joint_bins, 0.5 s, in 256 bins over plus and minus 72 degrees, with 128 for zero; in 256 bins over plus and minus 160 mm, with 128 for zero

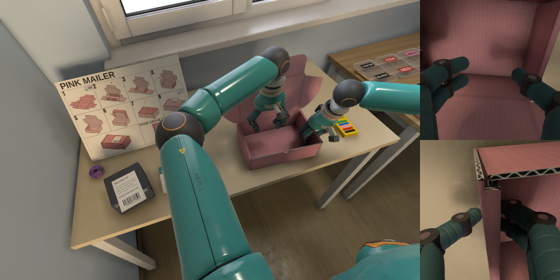R joints 90 54 -65 98 71 -78 -27, 563 -121 40, 18 10 -98, -3 99 10, 8, tips 0 -18 144, 12 7 146, -12 7 145. L joints 109 39 -69 77 88 -89 -27, 581 35 126, 1 -6 -100, -5 100 -6, 50, tips 0 34 146, 12 -32 146, -12 -34 147. Torso joints 380. Base. Camera 140 255 657, 62 -4 -78, -16 -98 -8

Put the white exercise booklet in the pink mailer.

139 127 135 115 152 111 116 97 128 114 129 128 147 129 128 146 129 120 156 129 152 129 127 125 179 128 145 128 128 110 128 128 111 128 129 128 128 128
